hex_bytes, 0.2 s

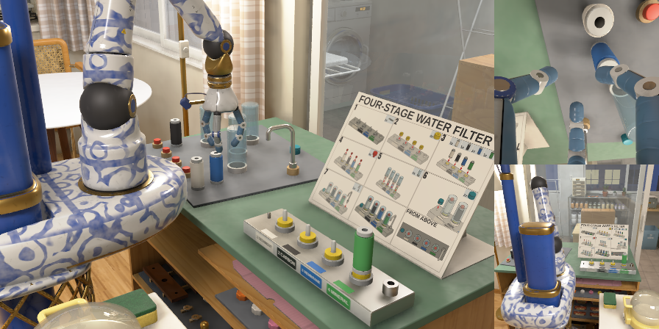R -70 523 1406, 1 100 -2, 17 2 99, 48, tips 0 -32 146, 28 16 146, -27 16 147. Base. Camera 659, 0 38 92, 100 1 0

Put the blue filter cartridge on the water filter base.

8D59058187EA8107D6AA7800800800800800800800800800800800800
